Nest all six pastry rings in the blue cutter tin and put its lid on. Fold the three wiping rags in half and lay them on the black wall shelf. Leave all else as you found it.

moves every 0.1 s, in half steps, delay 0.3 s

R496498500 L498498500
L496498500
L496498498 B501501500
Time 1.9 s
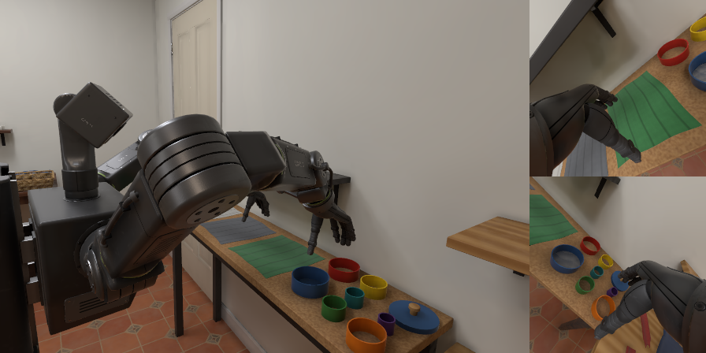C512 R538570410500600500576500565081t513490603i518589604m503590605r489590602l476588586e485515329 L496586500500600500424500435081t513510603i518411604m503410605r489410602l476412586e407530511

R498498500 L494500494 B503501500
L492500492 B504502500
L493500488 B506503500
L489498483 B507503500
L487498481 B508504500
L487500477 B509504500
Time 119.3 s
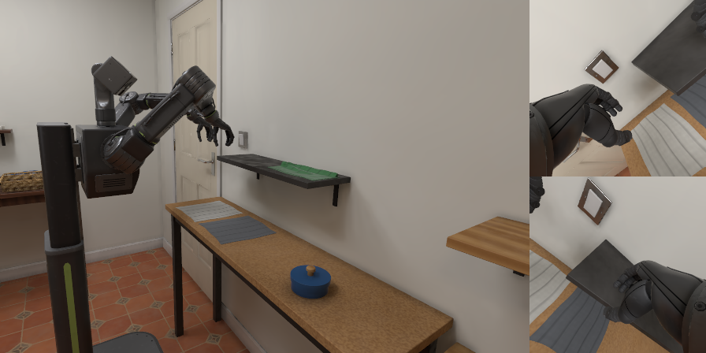C512 R452535591500600500583500556036t513515604i518564605m503564605r489564602l476566591e445480502 L425535631501600501417501444036t512485604i518436606m503436606r490436602l476435592e332495639

R432550533 L426546534500498502500e429558508
R442564529 L436560533
R451574525 L446572529
R457580522 L453580526
R467584516 L463588518
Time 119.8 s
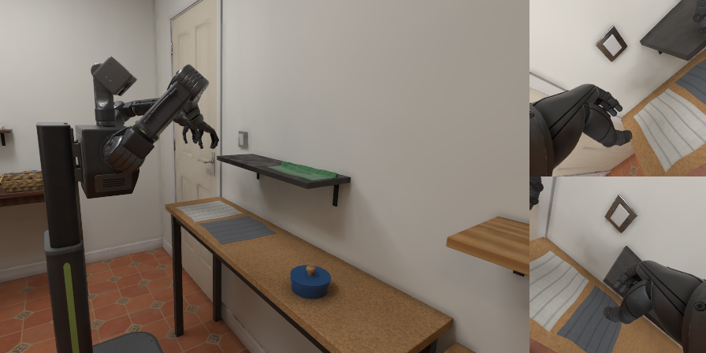C512 R433542600500600500582500558036t513515604i518564605m503564605r489564602l476566591e437479517 L405541640501600500418501442036t512485604i518436606m503436606r490436602l476435592e310509643

R477590511 L473592513
R488594503e510544545 L486596505
R494596500e530564542 L494600500
R498598496e544582538 L498602498e498538504
R500598496e548594537 L500600496e504536506
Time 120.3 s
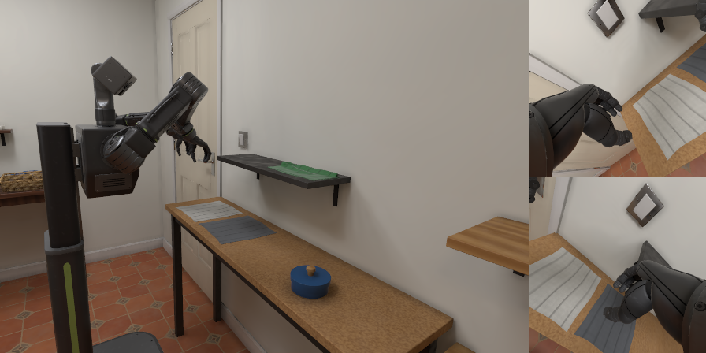C512 R425558604500600499582500558036t513515604i518564605m503564605r489564602l476566591e436483527 L397557645501600500419501442036t512485604i518436606m503436606r490436602l476435592e303521643

R506596500e542594532 L504600500e512532509
R512594507e537596528 L512596507e521524513
R523588513e529586524 L523590515e537516516
R533584522e525586519 L535586522
R543580526e521584515 L545582528
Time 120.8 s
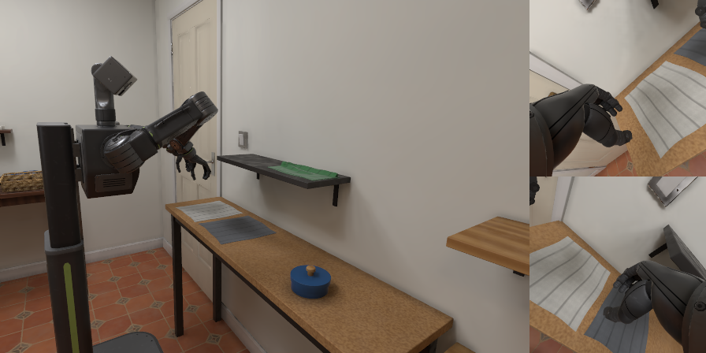C512 R425579605500600499581501558036t513515604i518564605m503564605r489564602l476566591e443500535 L396579645500600500419500442036t512485604i518436606m503436606r490436602l476435592e302529644

R546578530e517586513 L548582533
R546574530502500498500e518592507 L546576532
R544570530e512586507 L544570530
R541564526e508580504 L539564526
R537560524e506574502 L535560524
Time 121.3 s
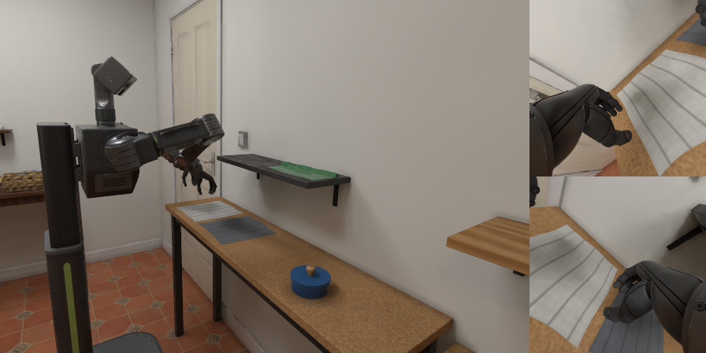C512 R432597610499600499582501558036t513515604i518564605m503564605r489564602l476566591e449518539 L403598651500600500418500442036t512485604i518436606m503436606r490436602l476435592e313531648

R531556520e500570500 L529554520
R525552515e500568498 L523548515
R519548511e498562496 L518544509
R516542507 L512540507
R512536505 L508532504
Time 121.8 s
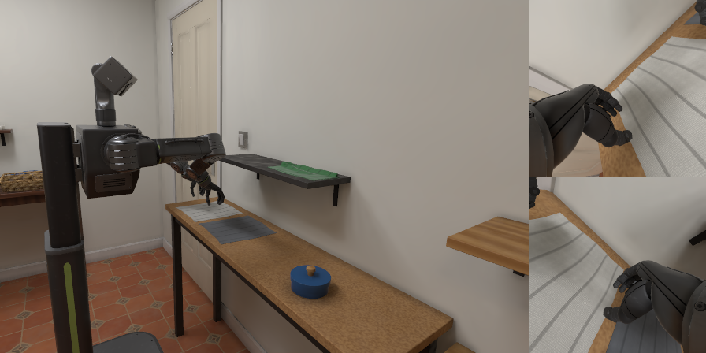C512 R441612616500600499581500558036t513515604i518564605m503564605r489564602l476566591e451535540 L412613657500600500418500442036t512485604i518436606m503436606r490436602l476435592e325534650

R508532502e494538498 L506528502
R504528500e494540498 L504522500
R502524498e496536496 L502516498
R502518498 L500514498
R500512498 L498510498
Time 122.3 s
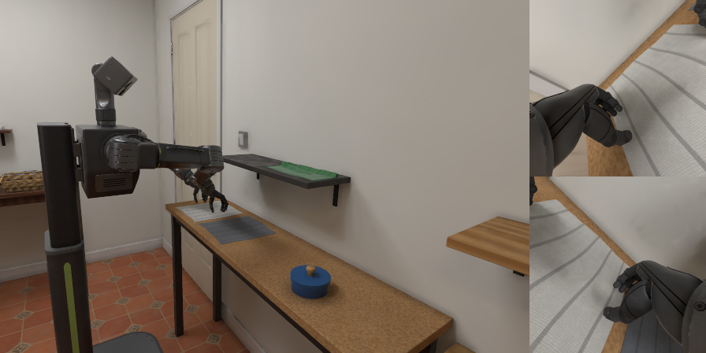C512 R444622618500600500581500558036t513515604i518564605m503564605r489564602l476566591e450547539 L415622659500600500418500442036t512485604i518436606m503436606r490436602l476435592e332539650

R498510498 L500508498
R498508498 L498508498
R500506498
L498504496
hold
